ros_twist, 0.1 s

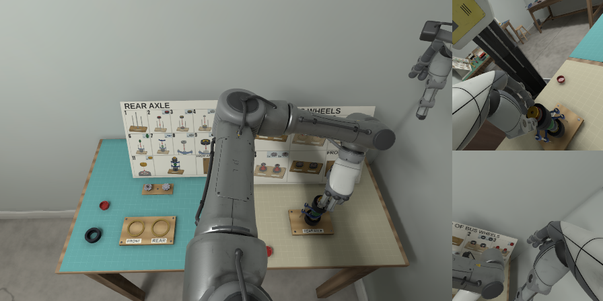R 605 45 554, 0 0 -100, 100 0 0, 104, tips 9 -10 133, 25 112 135, 7 113 135, -11 113 131. L 533 104 178, 0 0 -100, 100 5 0, 19, tips 16 -33 134, 26 -72 136, 6 -64 134, -12 -47 60. Base. Camera 80 224 908, 55 25 -80, 40 -92 -1

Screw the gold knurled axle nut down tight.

right_twist: {linear: {x: 0.000, y: 0.006, z: 0.000}, angular: {x: 0.00, y: 0.00, z: 0.00}}
right_gripper: {position: 0.104}
right_thumb: {thumb_x: 0.000, thumb_y: 0.000, thumb_z: 0.000}
right_index: {index_x: 0.000, index_y: 0.000, index_z: 0.000}
right_middle: {middle_x: 0.000, middle_y: 0.000, middle_z: 0.000}
right_ring: {ring_x: 0.000, ring_y: 0.000, ring_z: 0.000}
left_twist: {linear: {x: 0.001, y: 0.008, z: 0.123}, angular: {x: -0.02, y: 0.02, z: -0.03}}
left_gripper: {position: 0.029}
left_thumb: {thumb_x: -0.011, thumb_y: 0.044, thumb_z: 0.000}
left_index: {index_x: -0.002, index_y: -0.030, index_z: -0.001}
left_middle: {middle_x: 0.001, middle_y: -0.075, middle_z: 0.004}
left_ring: {ring_x: 0.000, ring_y: 0.021, ring_z: 0.040}
cmd_vel: {linear: {x: 0.001, y: 0.001}, angular: {z: 0.01}}
